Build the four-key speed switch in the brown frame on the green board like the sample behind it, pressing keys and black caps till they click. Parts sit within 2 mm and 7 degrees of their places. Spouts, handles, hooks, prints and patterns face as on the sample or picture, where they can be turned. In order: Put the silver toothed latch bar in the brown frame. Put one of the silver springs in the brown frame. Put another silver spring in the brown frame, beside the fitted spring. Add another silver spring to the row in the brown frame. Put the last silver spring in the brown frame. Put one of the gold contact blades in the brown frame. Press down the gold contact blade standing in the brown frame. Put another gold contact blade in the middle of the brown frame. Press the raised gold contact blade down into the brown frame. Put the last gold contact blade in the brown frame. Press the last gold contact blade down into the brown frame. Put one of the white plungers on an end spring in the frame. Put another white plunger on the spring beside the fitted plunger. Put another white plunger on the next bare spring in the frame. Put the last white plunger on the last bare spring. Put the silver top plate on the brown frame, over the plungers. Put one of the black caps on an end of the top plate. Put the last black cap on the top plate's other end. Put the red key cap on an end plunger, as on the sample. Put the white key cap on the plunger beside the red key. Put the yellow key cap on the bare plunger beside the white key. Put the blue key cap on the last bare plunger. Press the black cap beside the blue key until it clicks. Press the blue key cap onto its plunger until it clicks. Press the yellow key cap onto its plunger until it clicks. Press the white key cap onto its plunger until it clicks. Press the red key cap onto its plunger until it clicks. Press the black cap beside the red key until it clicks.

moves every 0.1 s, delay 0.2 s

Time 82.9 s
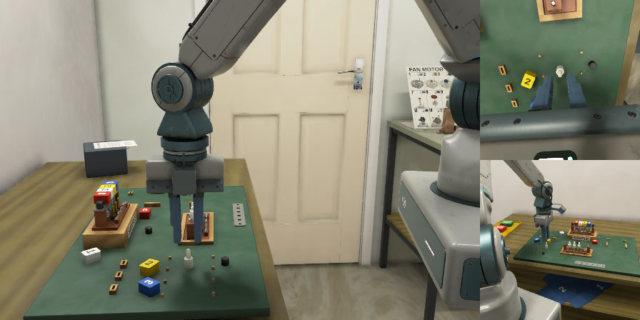C514 R479576415500600500600500506020e540456396

R500510501
hold
R500500500
R500499499500500500487
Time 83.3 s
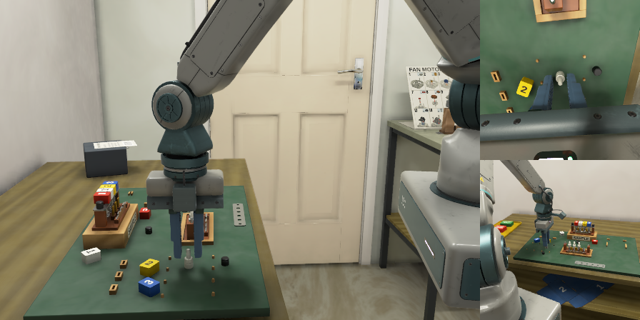C514 R479582415500600500600500506020e537460396

R500500500
hold
hold
hold
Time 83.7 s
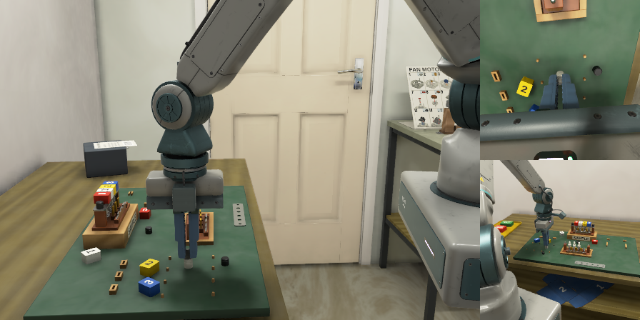C514 R479582415500600500600500506006e537460395

R500500500500500500497
hold
hold
R500494501500500500507
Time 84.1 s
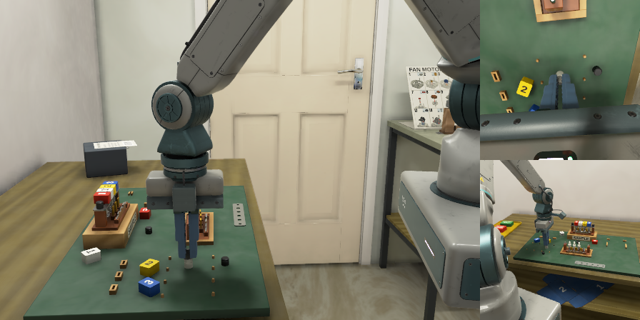C514 R479582415500600500600500506006e537460396

R500487505
R500479516
R499474528
R498472538
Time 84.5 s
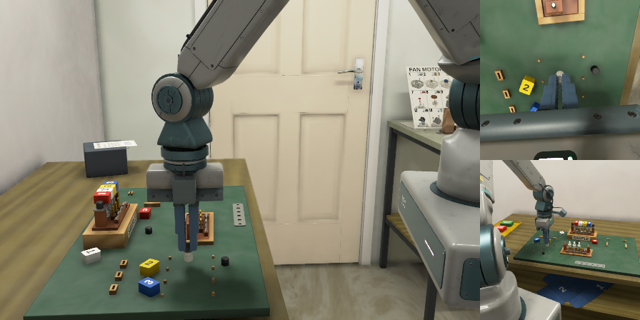C514 R479578416500600500600500506006e538458396

R497474545
R497478548
R497483550
R497490552
